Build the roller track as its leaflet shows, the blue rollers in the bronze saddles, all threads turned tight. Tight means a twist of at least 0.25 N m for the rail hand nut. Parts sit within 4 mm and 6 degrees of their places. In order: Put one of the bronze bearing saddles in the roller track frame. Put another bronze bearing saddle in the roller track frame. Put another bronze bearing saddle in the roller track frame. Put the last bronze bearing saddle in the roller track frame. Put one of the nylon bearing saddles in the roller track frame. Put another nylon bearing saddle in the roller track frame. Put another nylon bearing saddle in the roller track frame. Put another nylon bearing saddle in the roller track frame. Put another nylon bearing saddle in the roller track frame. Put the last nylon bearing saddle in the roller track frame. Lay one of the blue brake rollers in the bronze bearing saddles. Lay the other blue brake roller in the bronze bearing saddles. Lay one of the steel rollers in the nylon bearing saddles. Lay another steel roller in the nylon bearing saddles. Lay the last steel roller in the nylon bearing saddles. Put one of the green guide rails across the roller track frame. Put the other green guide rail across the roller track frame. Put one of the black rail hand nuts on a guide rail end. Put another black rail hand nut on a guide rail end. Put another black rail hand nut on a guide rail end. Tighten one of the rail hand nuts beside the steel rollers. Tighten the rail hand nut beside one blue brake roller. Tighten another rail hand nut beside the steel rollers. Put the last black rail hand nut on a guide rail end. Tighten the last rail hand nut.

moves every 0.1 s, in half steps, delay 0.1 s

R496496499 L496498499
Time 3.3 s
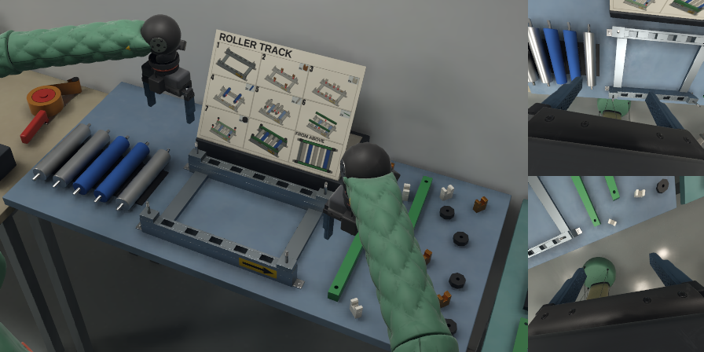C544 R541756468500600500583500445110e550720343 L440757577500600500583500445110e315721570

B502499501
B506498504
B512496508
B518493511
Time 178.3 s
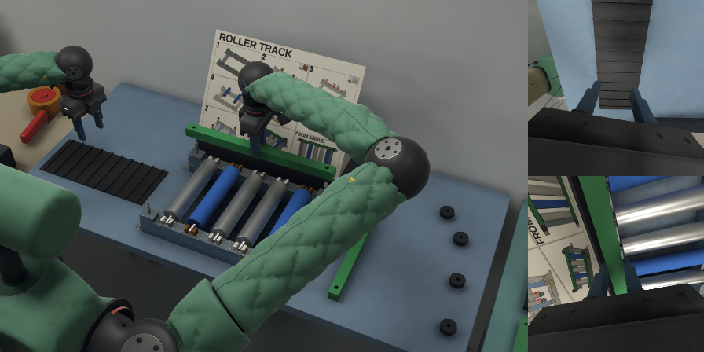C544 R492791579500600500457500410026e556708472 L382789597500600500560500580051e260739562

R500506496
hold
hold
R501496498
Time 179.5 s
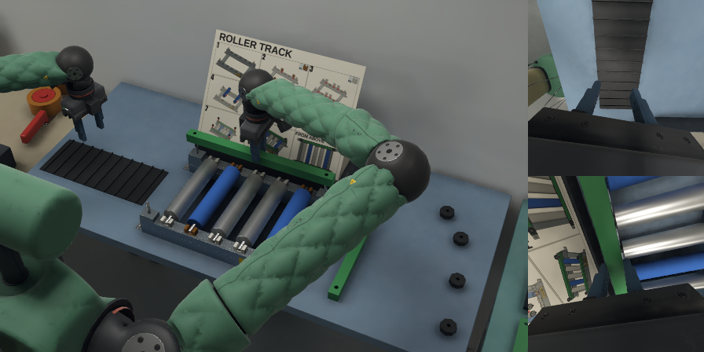C544 R493795579500600500458500409026e557710473 L382789597500600500560500580051e260739562

hold
R501498498
R502502501
R502506501
R501506498
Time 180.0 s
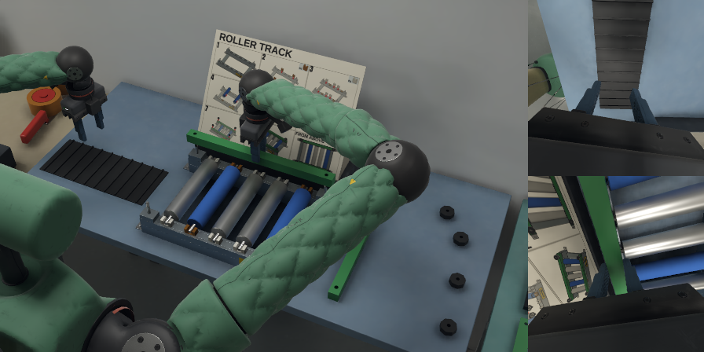C544 R493795579500600500458500409026e557710473 L382789597500600500560500580051e260739562

R501506496
R501506496
R501506498
R499506497
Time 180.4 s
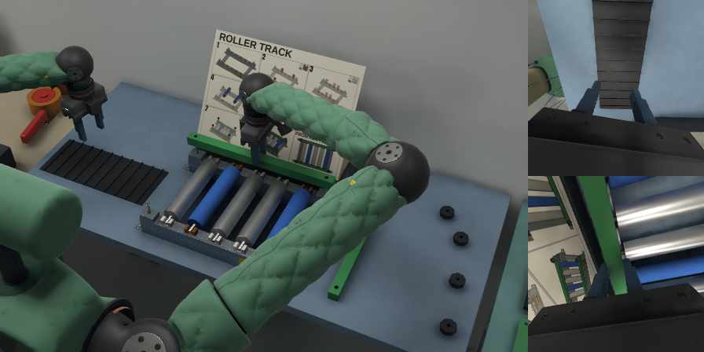C544 R493798579500600500458500409026e557712473 L382789597500600500560500580051e260739562

R501506498
R503502497
R503500499
R498498499
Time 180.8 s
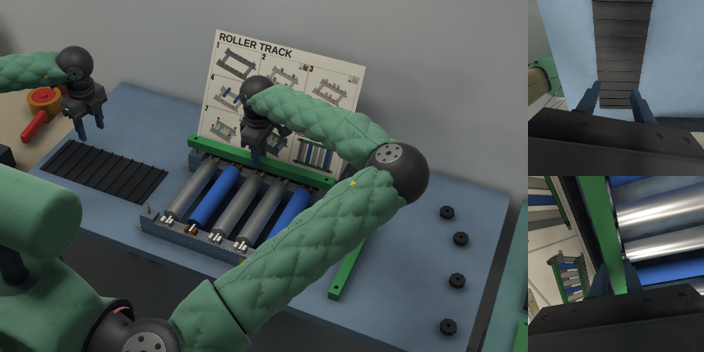C544 R493800579500600500458500409026e557713474 L382789597500600500560500580051e260739562

R497498497
hold
R500496494
R502496494e495502509
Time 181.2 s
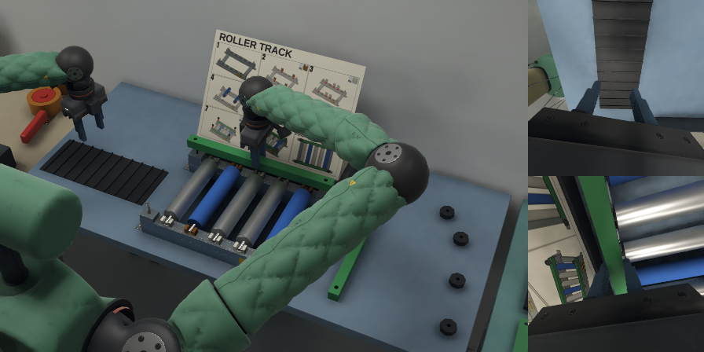C544 R493800579500600500458500409026e557713474 L382789597500600500560500580051e260739562

R503500497
R503504499
R502506501
R500506500
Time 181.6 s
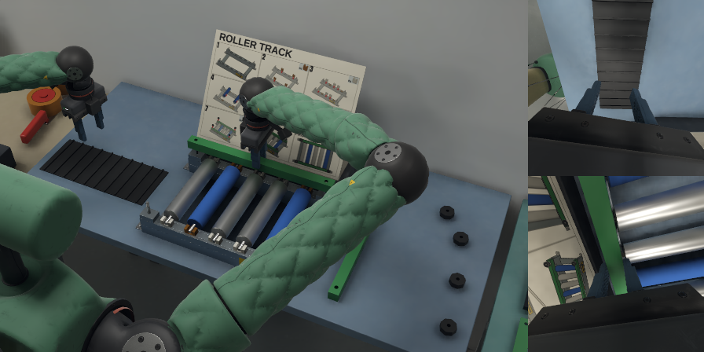C544 R493801579500600500458500409026e557712474 L382789597500600500560500580051e260739562

R499506497
R501508496
R501508496
R501508496
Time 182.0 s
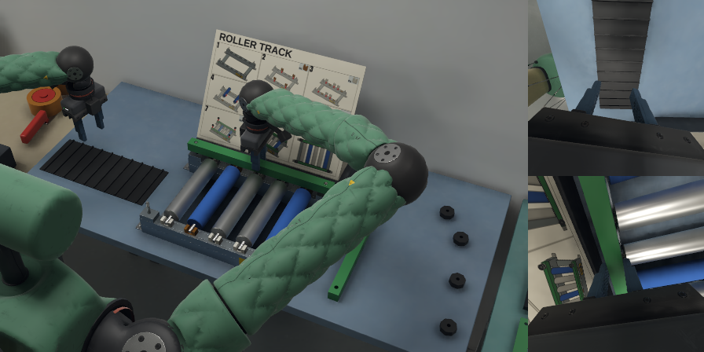C544 R493803579500600500458500409026e557713475 L382789597500600500560500580051e260739562

R501508496
R501508496
R501504498
R499500497
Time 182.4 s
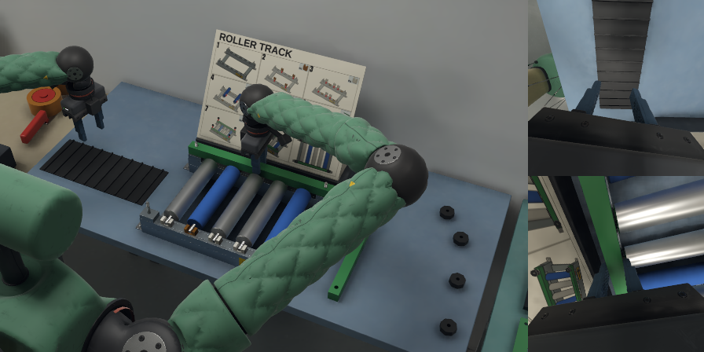C544 R493806579501600500458500409026e557715475 L382789597500600500560500580051e260739562

R499498497502500501500
hold
hold
R501500496500500500511
hold
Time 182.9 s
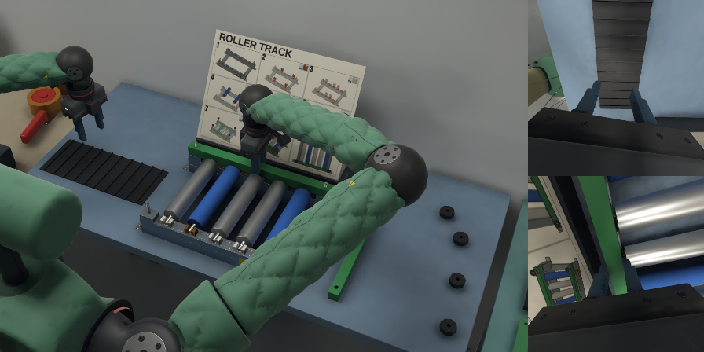C544 R493806579501600500458500409026e557715475 L382789597500600500560500580051e261739562

hold
hold
R501490496
R502466494
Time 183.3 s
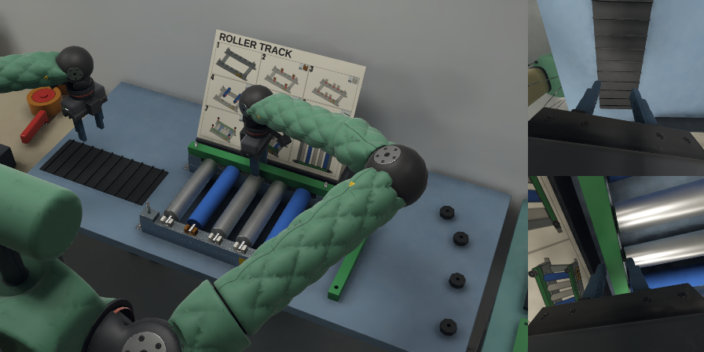C544 R493806579501600500458500409037e557715475 L382789597500600500560500580051e261739562

R508448486502496501510
R517454472500486500500e510488478
R527474457500474500500e519496469
R536490445500466500500
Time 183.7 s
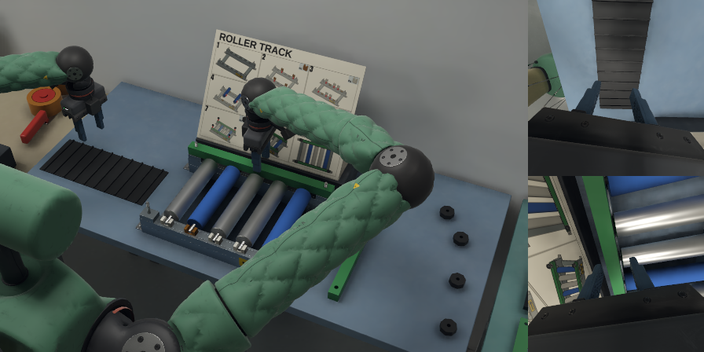C544 R495798575501600500464501407047e559712471 L382789597500600500560500580051e260739562

R539504438500464500500
R542508435500464500500
R543508433498462499500
R541506432498462499500
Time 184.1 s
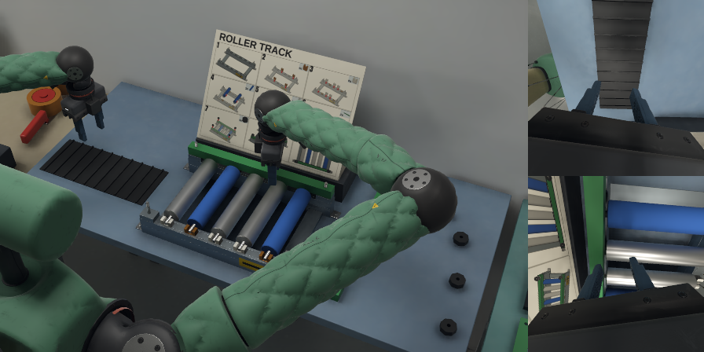C544 R503799563501600501490501400047e567714458 L382789597500600500560500580051e261739562

R540506434500464500500e530520443
R541508432500464500500e530520439
R543508433498462499500e527520442
R543508433498462499500e526524439
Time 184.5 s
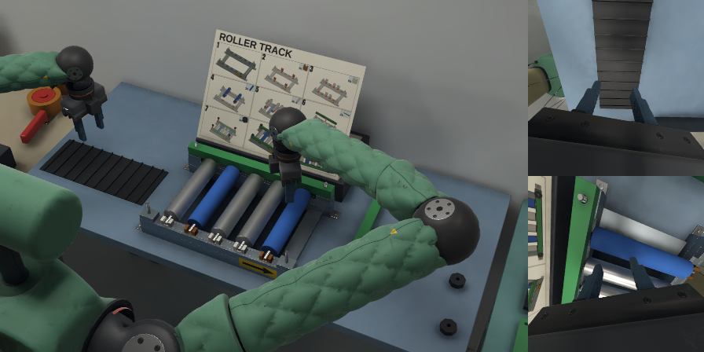C544 R512801549501600501518501402047e574717444 L382789597500600500560500580051e260739562

R542506435500462500500e522520438
R541506432500462500500
R541506432498464499500
R543508433498464499500
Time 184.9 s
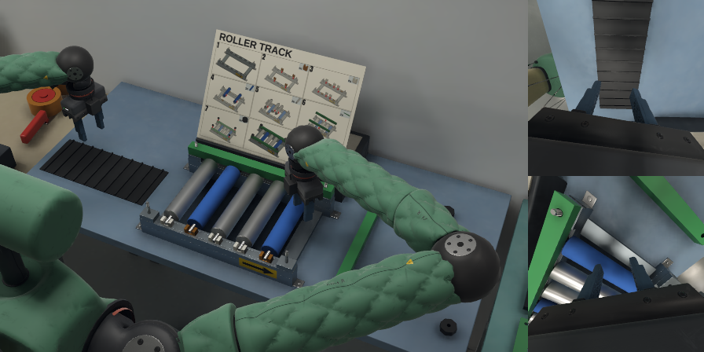C544 R521803535501600501544501410047e579721427 L382789597500600500560500580051e260739562

R542508435500462500500
R542508435500462500500
R540508434498464499500e510524435 L501496498
R540508434498464499500e506520434
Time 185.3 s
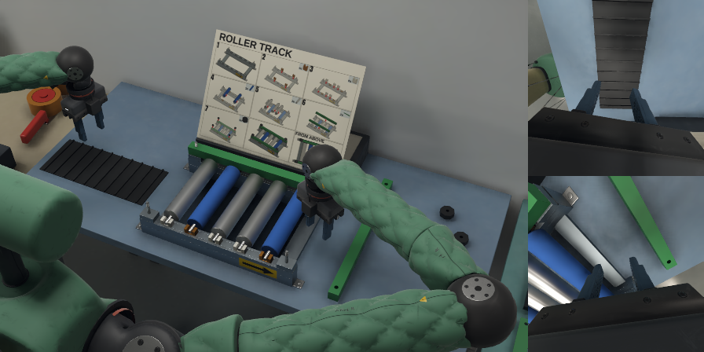C544 R530805522500600501567501426047e583728410 L382789597500600500560500580051e260739562

R540506434500462500500
R540506434500462500500
R538506435498464499500
R531506448498470499500
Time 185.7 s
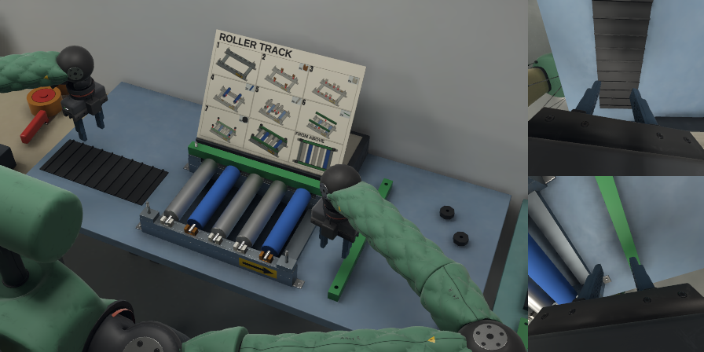C544 R538807508500600501585500447047e584734392 L383789597500600500560500580051e261739562

R523504462500478500500
R512500481
hold
hold
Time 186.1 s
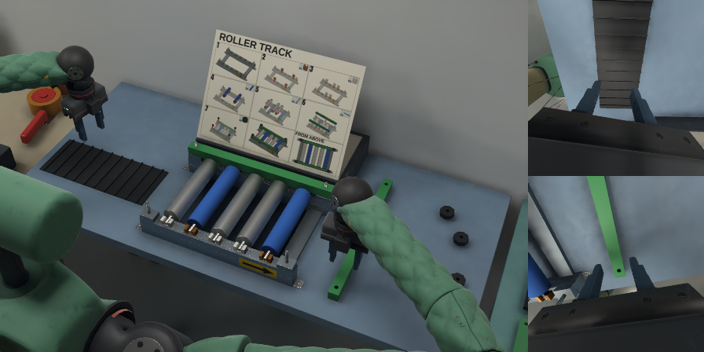C544 R543808502500600501591500458047e583739382 L383789597500600500560500580051e261739562

hold
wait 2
R496496499
R496496500
hold
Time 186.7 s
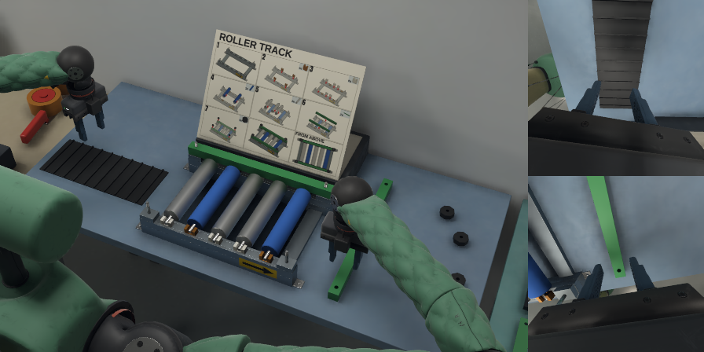C544 R543808502500600501591500458047e583739382 L383789597500600500560500580051e261739562

hold
hold
R507504520
R519512546e504478557
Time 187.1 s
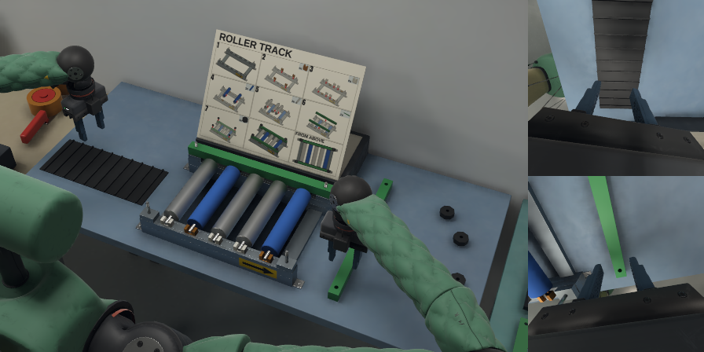C544 R542808502500600501591500458047e583739383 L383789597500600500560500580051e261739562

R530518567
R536520580498500499500
R538524585
R537524583e499486592
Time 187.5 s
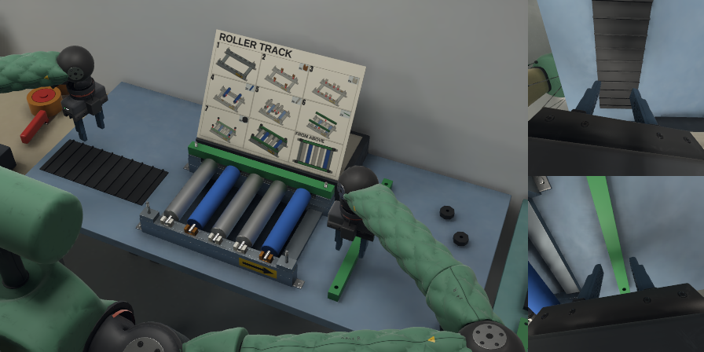C544 R548812515500600500591500458047e584735396 L383789597500600500560500580051e261740562

R536524578e497488587
R533524571
R522528549
R511526526
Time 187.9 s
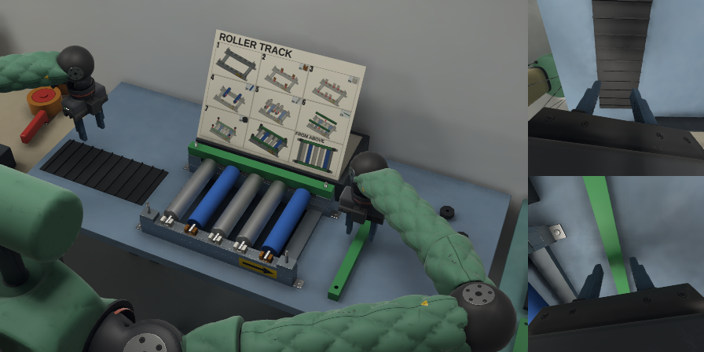C544 R556818532500600499591500458047e584733412 L383789597500600500560500580051e261739562

R504518506
R501508498
R499500497
hold
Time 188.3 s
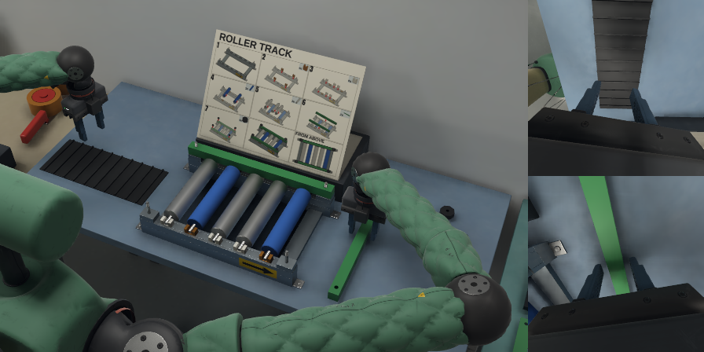C544 R558823536500600500591500458047e584735415 L383789597500600500560500580051e261739562

R498498499501500498460
R498498499500500500460
R499496497500500500460
R501496498500500500466
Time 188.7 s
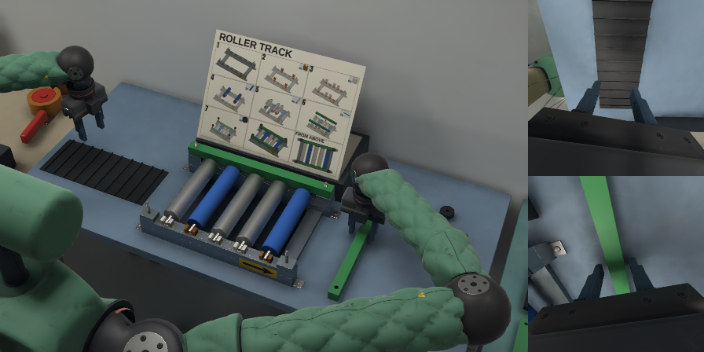C544 R558823536501600500591499458034e584735416 L383789597500600500560500580051e261739562

hold
hold
R496492494
R486472482500508500500
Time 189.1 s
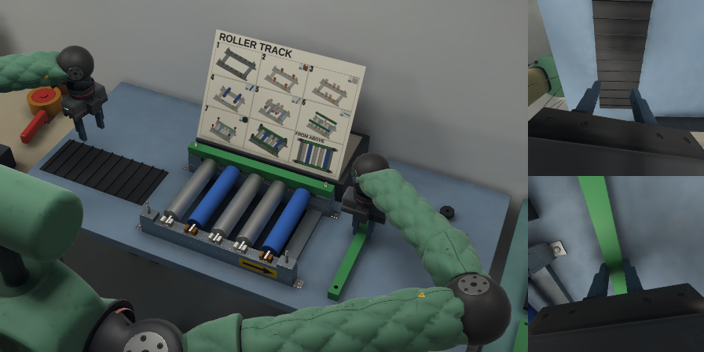C544 R558823536500600500591500458026e584735416 L383789597500600500560500580051e261739562

R474450467500516500500
R457440445500526500500e500484466
R444444429500534500500e500486455
R438444421500540500500e500492451
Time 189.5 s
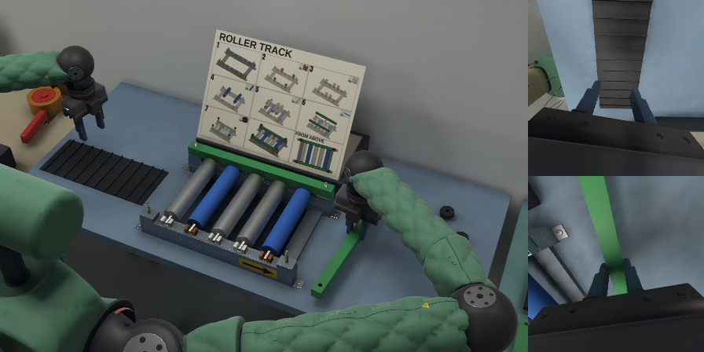C544 R551814527501600500584499445026e584733409 L383789597500600500560500580051e260739562

R438446421500540500500e500498451
R438446422500538500500e499496452
R436448426499538502500e497494458
R435450436499538502500
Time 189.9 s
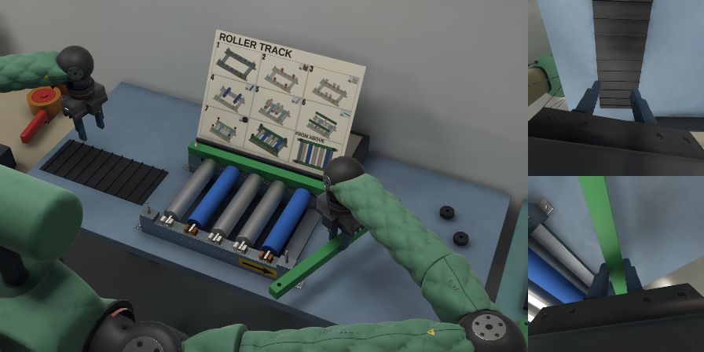C544 R538803511501600501564500423026e584732395 L383789597500600500560500580051e261739562

R430452447499540502500
R426456465500540500500
R421460478498538499500
R416464495500538500500e496460554
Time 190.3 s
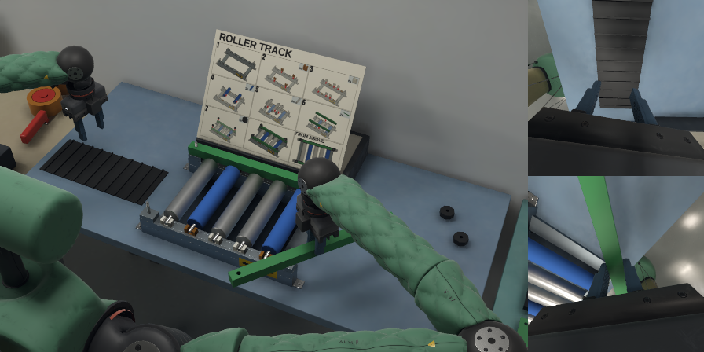C544 R523794501501600501538500408026e583730390 L383789597500600500560500580051e261739562

R412466511499538502500e493450574
R406470526499538502500e486440597
R401472539500538500500e482438613
R402474544502538501500e474442617
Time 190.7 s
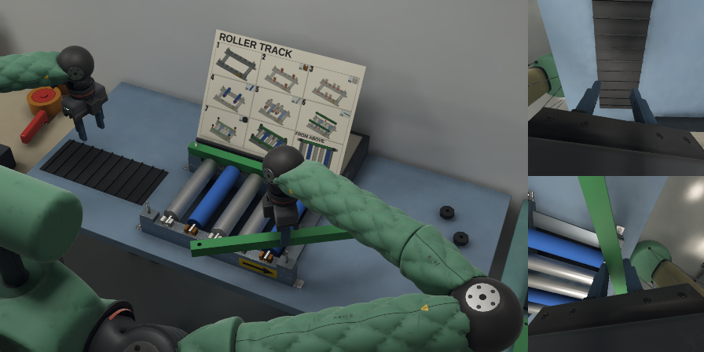C544 R505788505501600500511499401026e581720403 L383789597500600500560500580051e261739562

R399474545502538501500e466440622
R399474545500538500500e461442622
R404474544500538500500e455446618
R407484541502538501500e451450610
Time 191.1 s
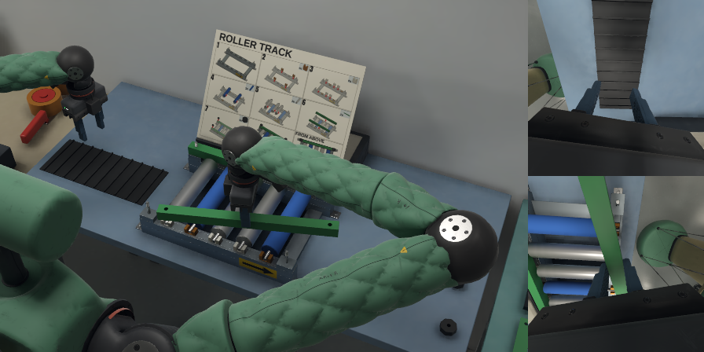C544 R484784515501600499482500402026e575707427 L382789597500600500560500580051e261739562

R417496537502536501500e451460599
R435522529501526503500e463484584
R453546521501516503500
R477554510
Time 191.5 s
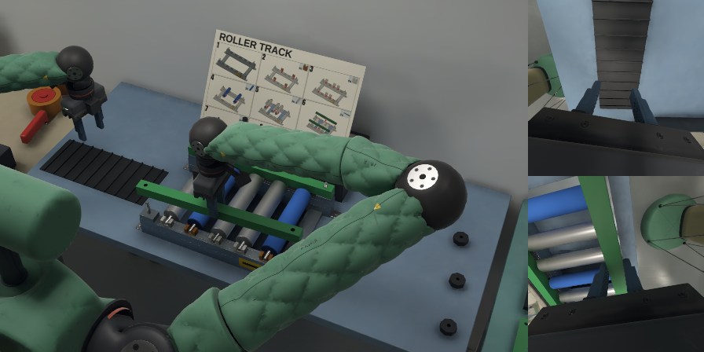C544 R468786522501600500460500409026e565698446 L382789597500600500560500580051e261739562

R493546502500502500500
R501528498
R501510498
hold
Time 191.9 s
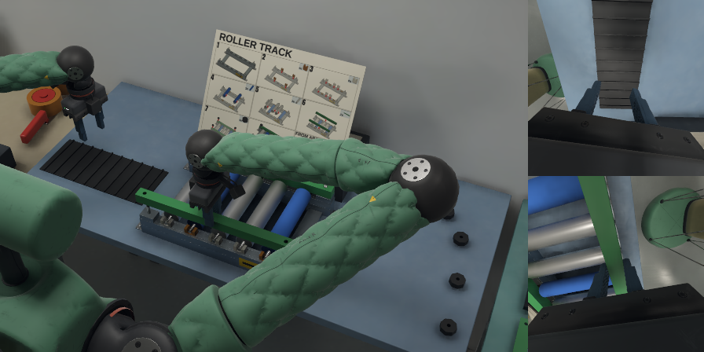C544 R466795523501600499458500409026e564702454 L383789597500600500560500580051e261739562

hold
hold
R501498496
hold
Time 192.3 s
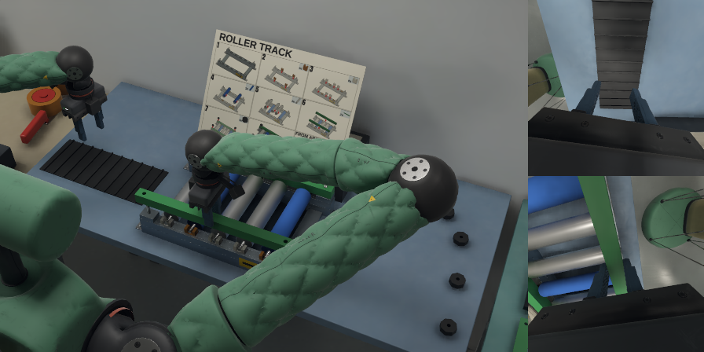C544 R466795523501600500458500409026e564702454 L382789597500600500560500580051e261739562

R503498497502500501500
R505500498
R503504497
R503506499
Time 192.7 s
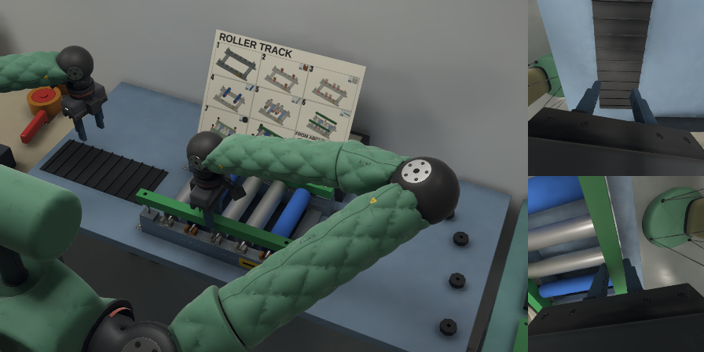C544 R467796523500600500458500409026e565703453 L382789597500600500560500580051e261739562

R501506498
R501506496e496504509
R501506496
R501504496
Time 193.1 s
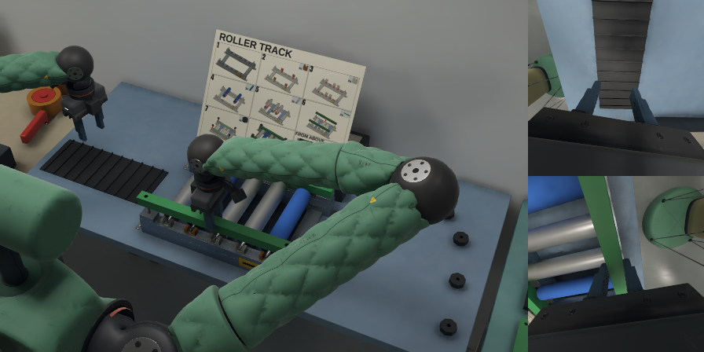C544 R467798523500600500458500409026e565703454 L382789597500600500560500580051e261739562

R499504497
R501506498
R503504499
R503502497
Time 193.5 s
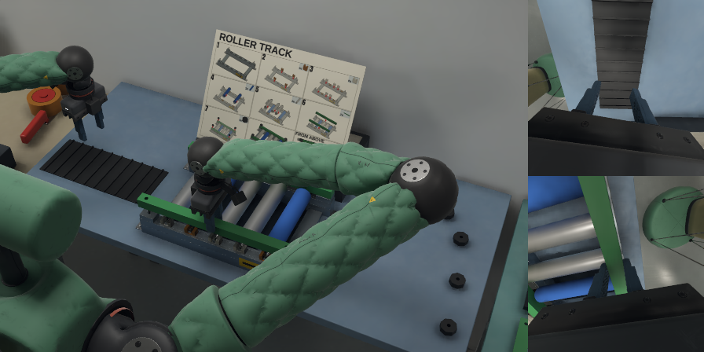C544 R467800523500600500458500409026e564704455 L382789597500600500560500580051e261739562

R501498498
R498498499
R497498497
R498498495
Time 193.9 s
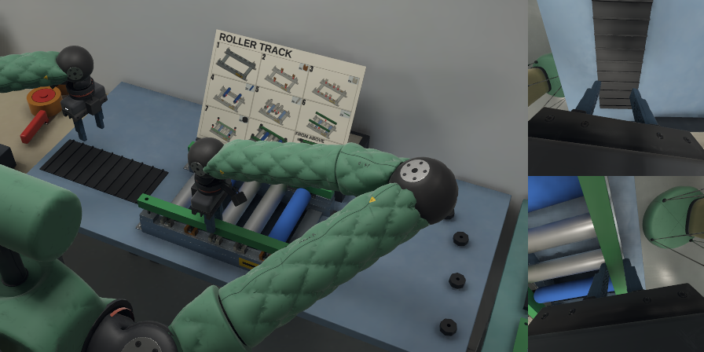C544 R467800524500600500458500409026e564704455 L382789597500600500560500580051e261739562

R500498494
R504498495
R503502497
R503504499
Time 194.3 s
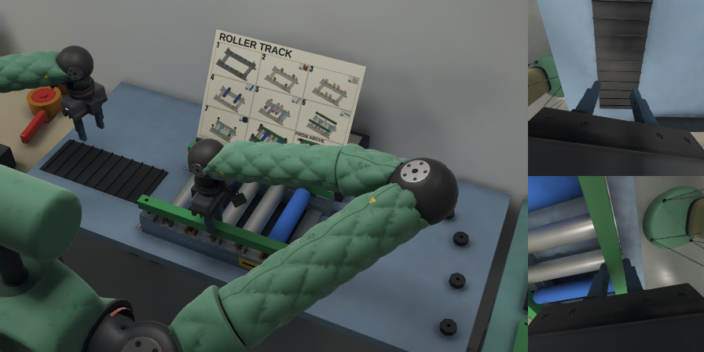C544 R467801523500600500458500409026e565705455 L382789597500600500560500580051e261739562

R500506500
R498506499
R499508497
R501508496
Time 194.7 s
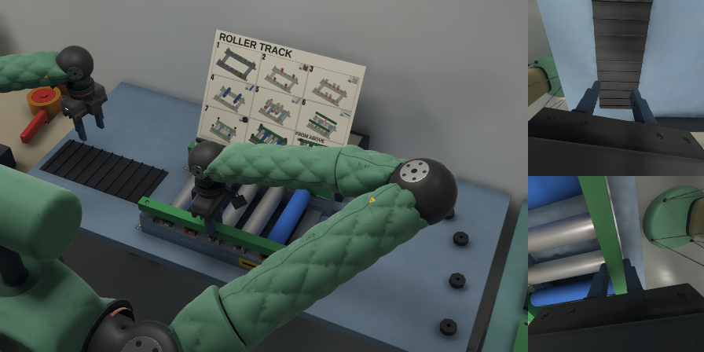C544 R467803524500600500458500409026e565706456 L382789597500600500560500580051e261739562

R501506496
R501506496
R501508496
R500510496e498506512
